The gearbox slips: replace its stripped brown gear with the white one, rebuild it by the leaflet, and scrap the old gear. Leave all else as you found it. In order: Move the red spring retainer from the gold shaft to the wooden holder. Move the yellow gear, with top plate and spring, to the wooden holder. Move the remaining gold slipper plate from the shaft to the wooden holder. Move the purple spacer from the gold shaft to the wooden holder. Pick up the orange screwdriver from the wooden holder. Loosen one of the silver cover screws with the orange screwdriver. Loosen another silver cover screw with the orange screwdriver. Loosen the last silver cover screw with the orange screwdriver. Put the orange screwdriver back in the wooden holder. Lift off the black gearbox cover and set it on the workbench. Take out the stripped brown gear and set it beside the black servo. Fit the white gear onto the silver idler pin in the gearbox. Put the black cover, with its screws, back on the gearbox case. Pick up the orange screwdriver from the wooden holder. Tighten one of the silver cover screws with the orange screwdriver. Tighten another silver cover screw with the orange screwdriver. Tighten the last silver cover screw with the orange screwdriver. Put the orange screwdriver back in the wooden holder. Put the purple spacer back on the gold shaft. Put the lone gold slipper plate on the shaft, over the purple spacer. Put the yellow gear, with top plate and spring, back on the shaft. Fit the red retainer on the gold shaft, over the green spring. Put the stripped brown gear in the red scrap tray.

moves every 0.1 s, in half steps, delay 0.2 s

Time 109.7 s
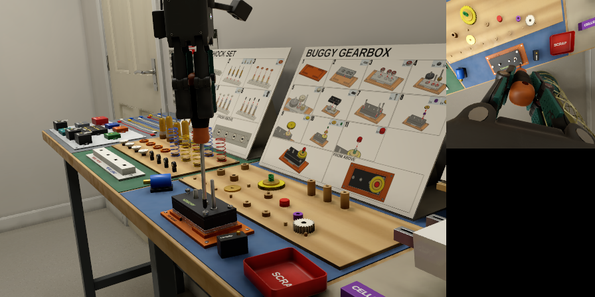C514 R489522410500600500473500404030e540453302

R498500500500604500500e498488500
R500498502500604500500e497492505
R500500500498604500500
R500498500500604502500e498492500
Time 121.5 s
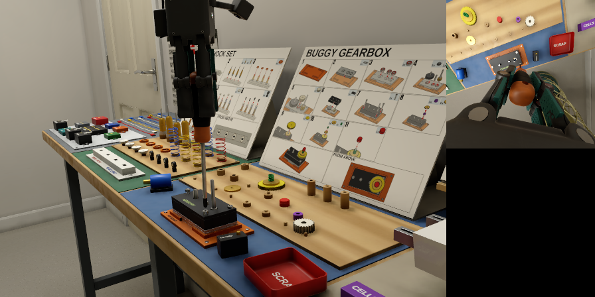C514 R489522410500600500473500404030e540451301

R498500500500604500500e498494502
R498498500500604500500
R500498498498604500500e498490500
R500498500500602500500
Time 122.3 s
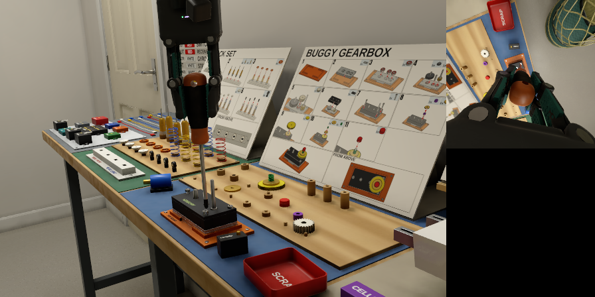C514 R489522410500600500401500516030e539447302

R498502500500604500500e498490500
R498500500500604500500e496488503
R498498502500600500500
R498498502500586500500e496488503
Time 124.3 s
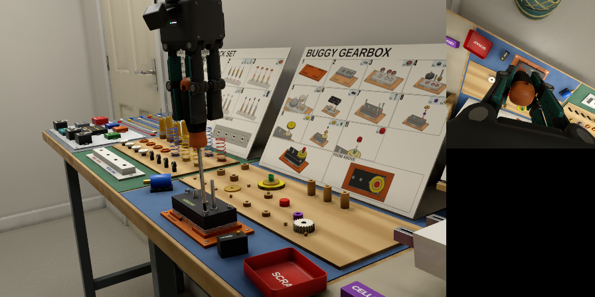C514 R489523410500600500427500568030e538445302

R500504500500394500500e504518499
R500504500500394500500
R500504500500394500500e502512500
R500504500502394500500e504518497
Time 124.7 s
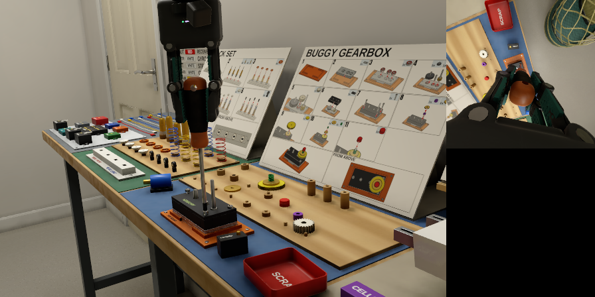C514 R489523410500600500400500498030e539448302

R500504500502392500500
R500504500500392500500e502510500
R500504502500394500500e502516502
R500504502500396500500
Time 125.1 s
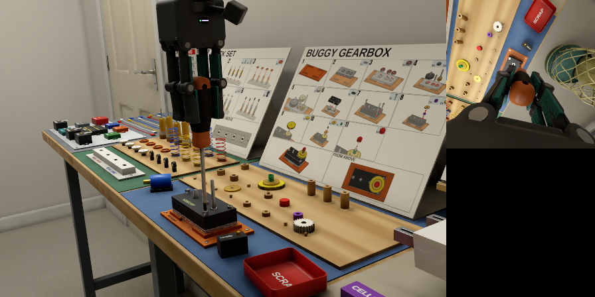C514 R489523410500600500431500428030e539450302

R500504500502396500500e500512502
R498504500502394500500e502516500
R498504500500392500500
R500504502500394500500e502512500
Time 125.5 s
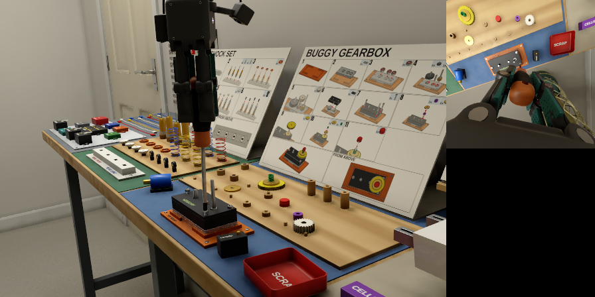C514 R489523410500600500511500401030e540453302

R500504500500394500500
R500504500500394502500e502516500
R500504500500396502500
R498504500500410500500e502512500
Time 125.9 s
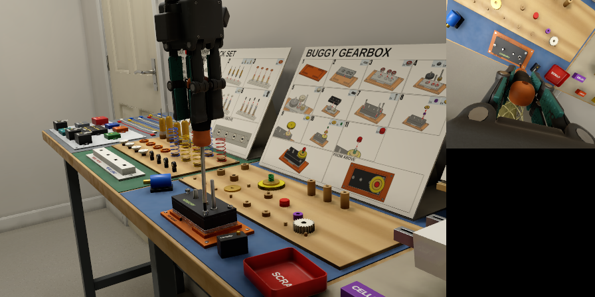C514 R489523410500600500571499430030e540454302

R498504500500432500500
R498494500500462500500
R500486500500492502500
R500486500500540502500e500498498
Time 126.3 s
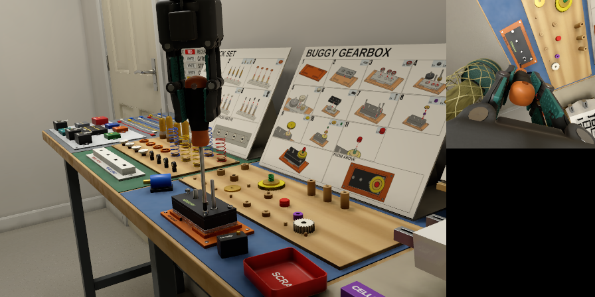C514 R489523410500600500599500490030e540455302

R500494500500582500500e500494498
R500500500500600500500e498492500
R500500500500602500500e498490500
R500500498498604500500e498494502
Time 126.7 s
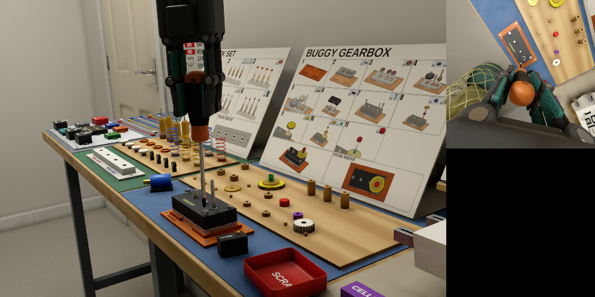C514 R489521410500600500588500453030e540454301

R498498498500604500500
R498498500500602500500e498488500
R498498500500604500500e500492498
R500500498498604500500
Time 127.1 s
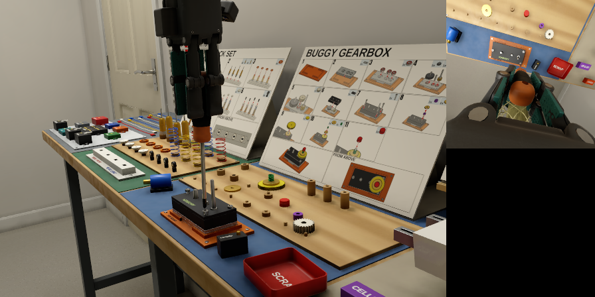C514 R489522410500600500540500408030e540452301

R500500498500604500500e498490500
R498498500500604500500
R498500500500604500500e498490500
R498498500500604500500e498492500
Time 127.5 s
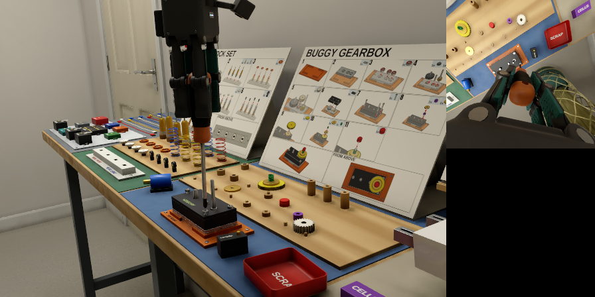C514 R489522410500600500464500407030e540450301

R498500500500604500500
R498498500500604500500e496488503
R498498500498604500500
R498500500498606500500e498490502
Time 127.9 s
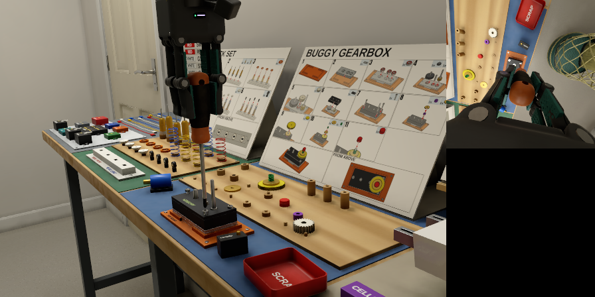C514 R489522410500600500409500459030e539447302

R498498502500604500500
R498500500500604500500e498490500
R498498500500604500500
R498498500500604500500e498490498
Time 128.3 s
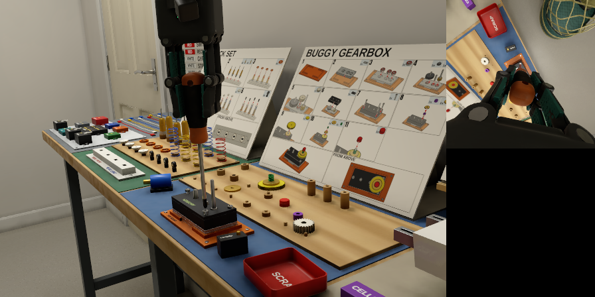C514 R489522410500600499407500536030e538444302

R498498502500604500500
R500502500500600500500e498490500
R500498500500586500500
R500500500500566500500e498492500
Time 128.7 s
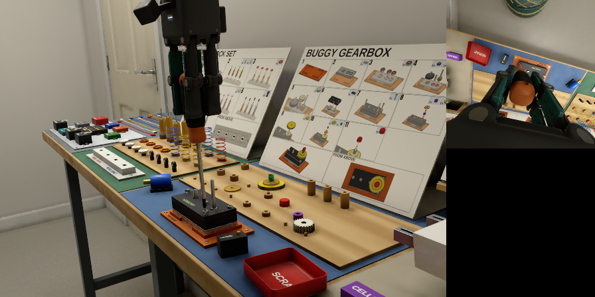C514 R489522410500600500458500591030e537442302

R498506500500536500500
R498514500500512500500
R500512500
R500504500500500500500
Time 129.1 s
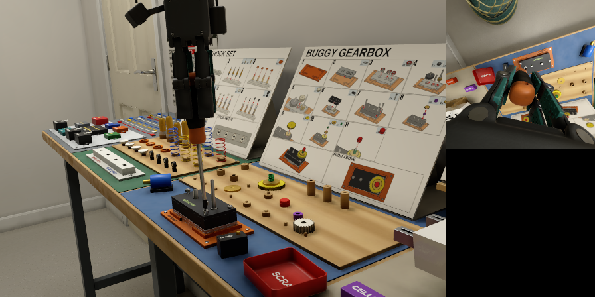C514 R489522410500600500506500600030e537440303

R500504500
hold
R500504500500492500500
R500504498500458500500e502512500
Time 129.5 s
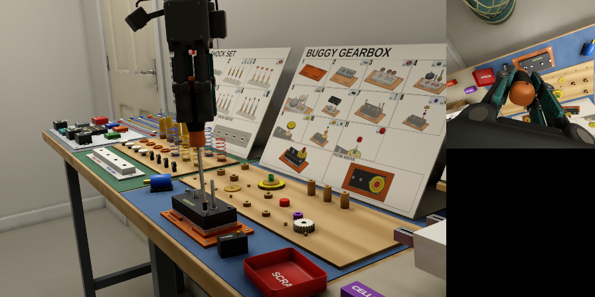C514 R489523410500600500507500600030e537440303

R498504498500420500500
R500504498500400500500e504518499
R500504500500396500500
R500504500500394500500e505518497
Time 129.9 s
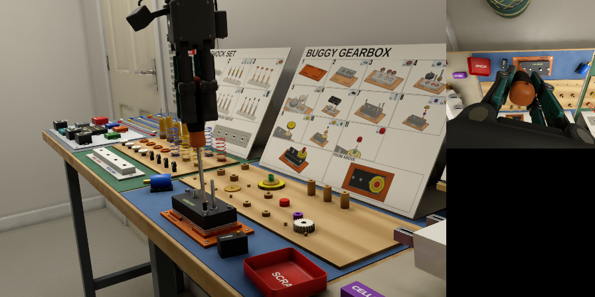C514 R489523410500600500460500592030e538442302

R500504500500394500500e504522501
R500504500500396500500
R500504500500398500500e502514502
R500504498500394500500
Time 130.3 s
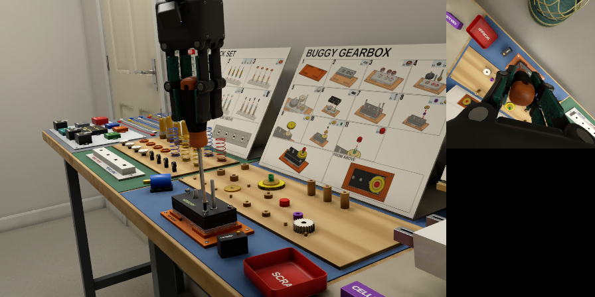C514 R489523410500600500412500547030e538445302

R500504500500396500500e505516495
R500504500500396500500
R500504500500396500500e502516502
R500504500500396500500
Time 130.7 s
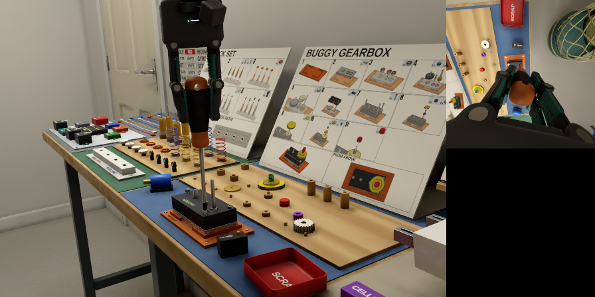C514 R489523410500600500404500473030e539447302

R500504500500396500500e504514497
R500504502500394500500
R500504502500396500500e502516502
R500504502500396500500
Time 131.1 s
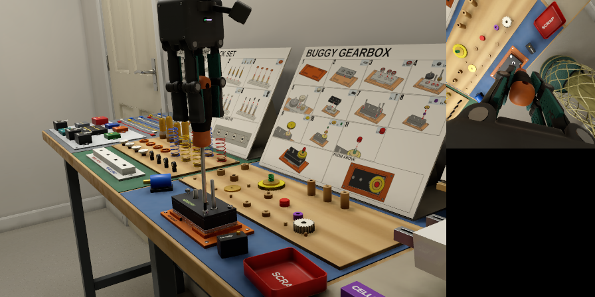C514 R489523410500600500450500414030e539449302

R500504500502396500500e502516500
R498504500502396500500
R498504502500396500500e502516502
R498504502500396500500
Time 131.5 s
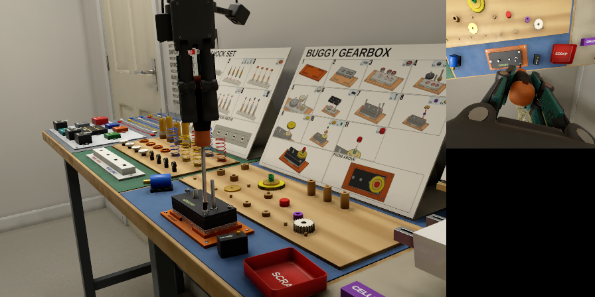C514 R489523410500600500533500406030e540452302

R498504502500396500500e502514500
R498504500500396502500
R500504500500396502500e502516500
R498504500500396500500
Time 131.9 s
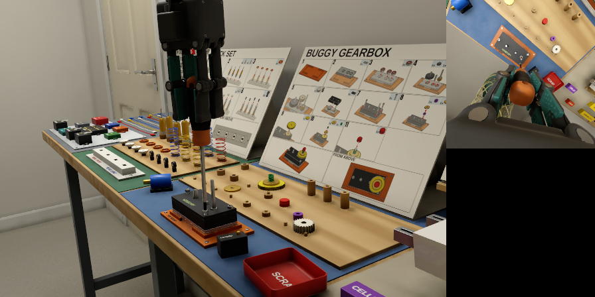C514 R489523410500600500589500454030e540454302

R498504500500398500500e502512500
R498498500500422500500
R500490500500464500500
R500486500
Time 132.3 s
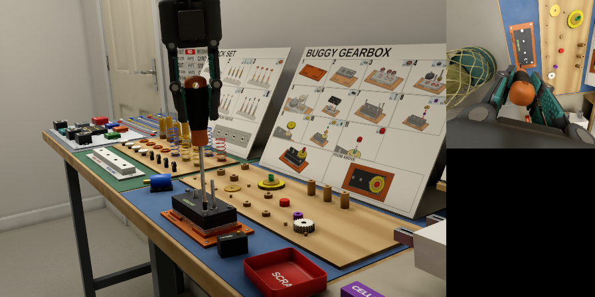C514 R489523410500600500599500517030e540455302

hold
R498496500
hold
hold
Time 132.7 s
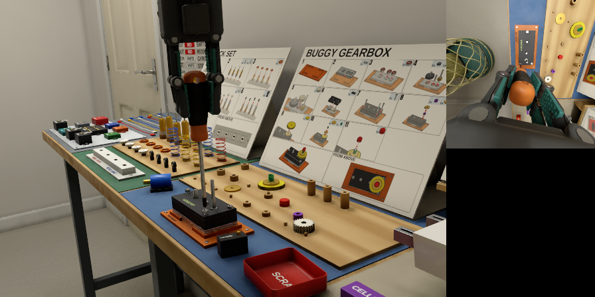C514 R489521410500600500597500525030e540454302

R500500500500518500500
R502498500500546500500e501500496
R504498501500572500500
R506498501500592500500e500496498
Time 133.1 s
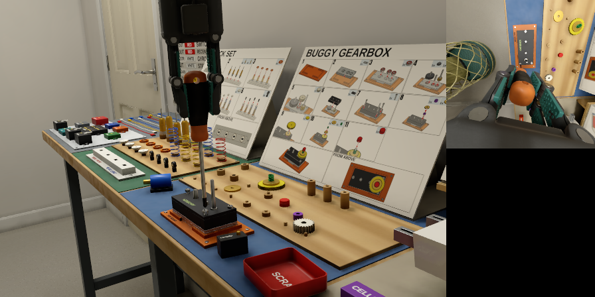C514 R489521410500600500599500516030e540454302

R506498501500600500500
R506498501500604502500e499492496
R506496501500604500500e500494498
R506498499500602500500
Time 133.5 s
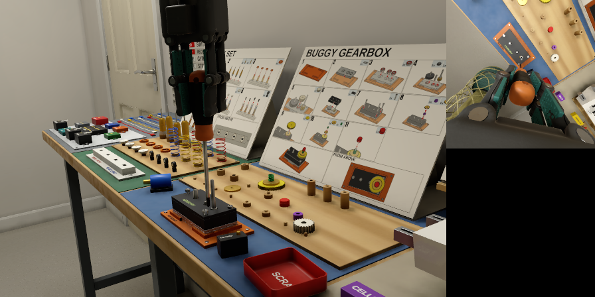C514 R491521410500600500586500449030e540453301

R506498501500602500500e499488496
R506498501500602500500e498492500
R504498501500606500500e498492500
R504498501500604500500
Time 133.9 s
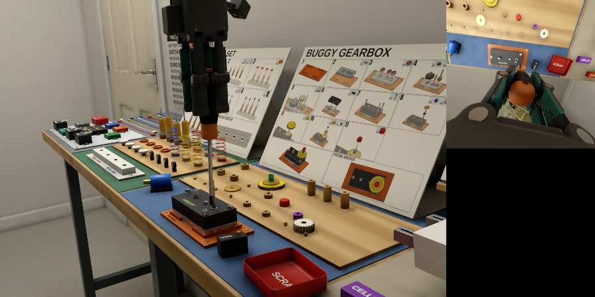C514 R492521410500600500527500404030e540451301

R504498501500604500500e499488496
R504498501500604500500e498492500
R506498501498604500500e498490500
R507498503498604500500e498488500
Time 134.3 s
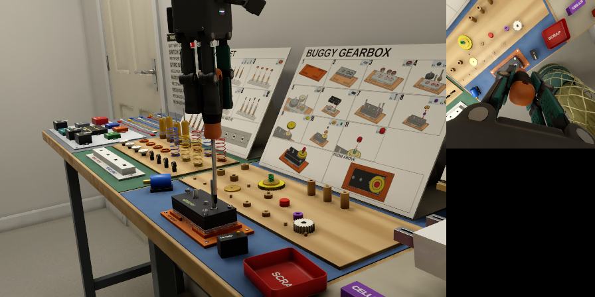C514 R493521411500600500443500418030e539448300

R505498503500604500500e498488500
R505498503500604500500e498490500
R505498505500604500500
R505500505500604500500e496488503
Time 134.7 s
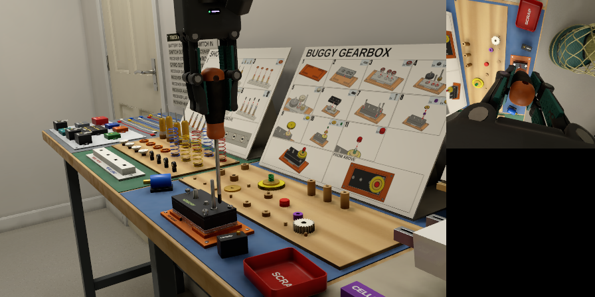C514 R495521411500600500404500473030e539446301

R503500504500602500500
R503498504500604500500e496488503
R505496505500604500500e496488503
R505500505500604500500e497490505
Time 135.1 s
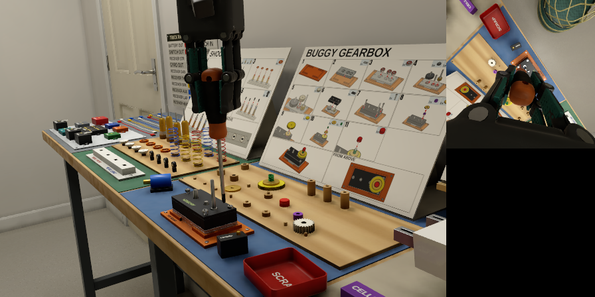C514 R496520412500600500417500556030e538442301

R505500505500604500500
R505500505500604500500e495484505
R505498505500604500500e496488503
R505500505500604500500e496488503
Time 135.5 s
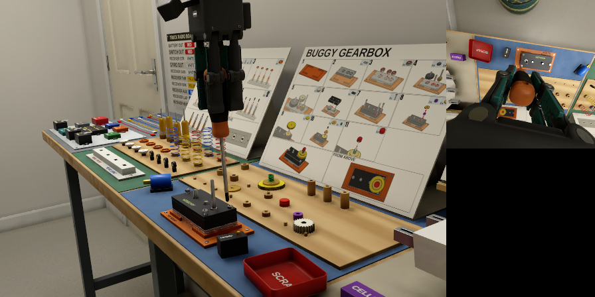C514 R497521413500600500481500598030e537439302

R505500505500604500500
R505500505500594500500e495486503
R503498504500570500500
R500500502500546500500
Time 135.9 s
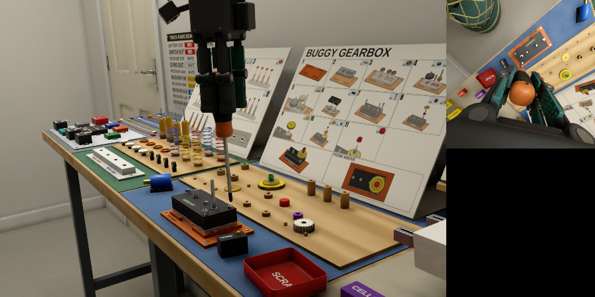C514 R499521414500600500547500588030e536437303

R501498504
R500498502500506500500
hold
hold
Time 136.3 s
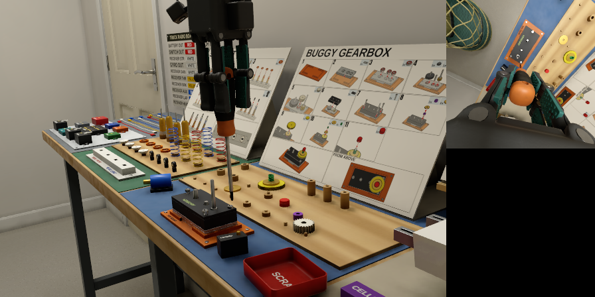C514 R499521415500600500570500572030e535435304

R500498502
hold
hold
hold
R495506505
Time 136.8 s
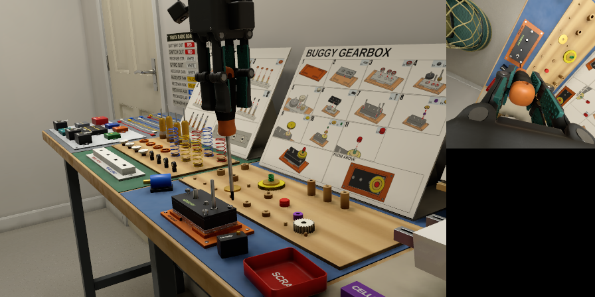C514 R499521415500600500570500572030e535435304

R492514510e502512510
R495518507
R498518502500496500500
R500510498502476500500
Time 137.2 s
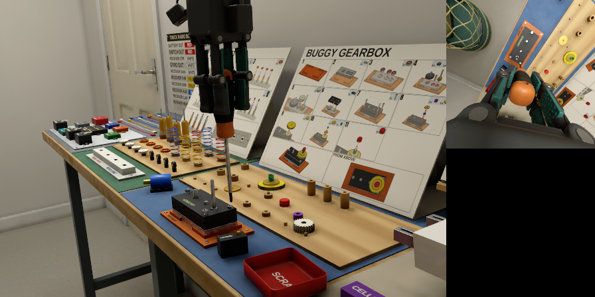C514 R498522416500600500570500572030e535436305

R500508498502450500500e505512495
R500508500500424500500e506520499
R500508500500404498500e506520499
R500508500502396500500e505520497
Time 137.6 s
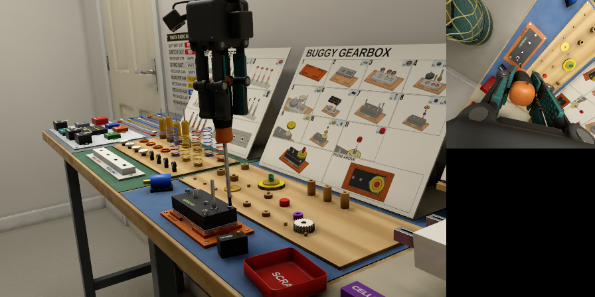C514 R498524416500600500549500587030e536438305

R500508498502396500500e505516495
R500508500502394500500e505518497
R500508500502394498500e505520497
R500508500502404498500e504518499
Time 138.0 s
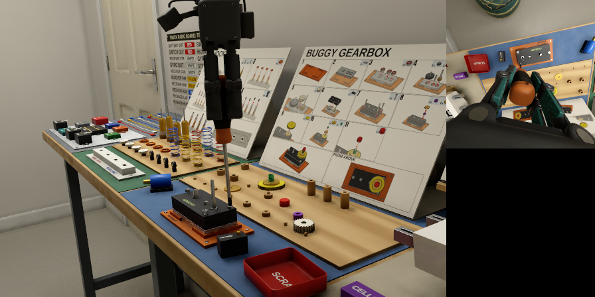C514 R498524416500600500476500597030e537442305

R500506500500444500500
hold
R500506500500496500500
hold
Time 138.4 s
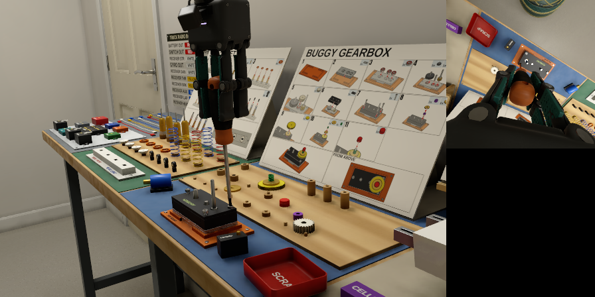C514 R498524416500600500429500570030e538444304

hold
R500506500500458500500e504512497
R500506498500414500500
R502504498502396500500e503512495
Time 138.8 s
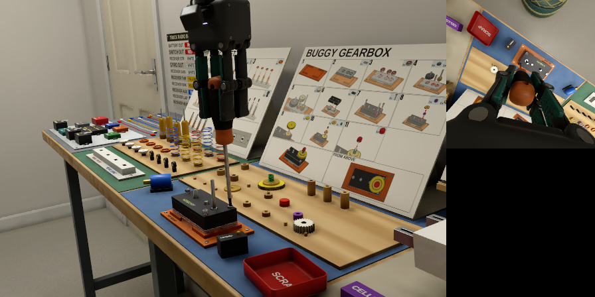C514 R498524416500600500426500567030e538444304

R502504498502396500500e505516493
R502504500500394500500e504518499
R500504500500394498500
R500504500500396498500e502514502
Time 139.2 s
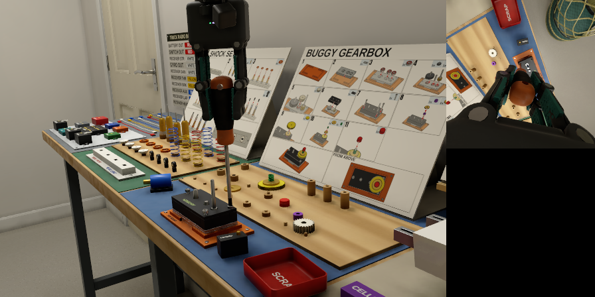C514 R498524415500600500400500498030e539447303

R500504500502396498500
R502504500500394500500e504516497
R502504502500394500500
R500504502500394500500e502516502
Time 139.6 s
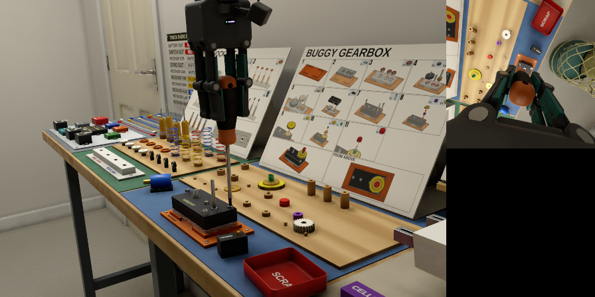C514 R498524415500600500430500428030e539449303

R500504502502394498500
R500504500502396500500e502514500
R500504502500394500500
R500504502500394500500e502512500
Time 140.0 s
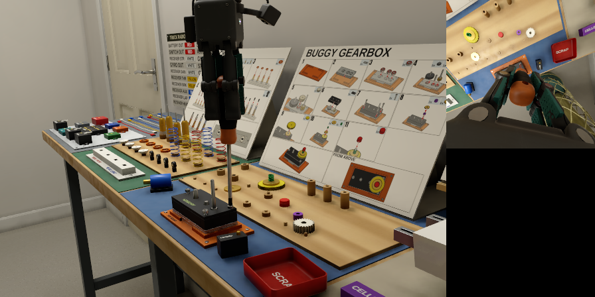C514 R499524415500600500492500400030e539450303

R498504502500396500500e502518502
R498504500502396500500
R498504500502396500500e500510502
R498504502500410500500
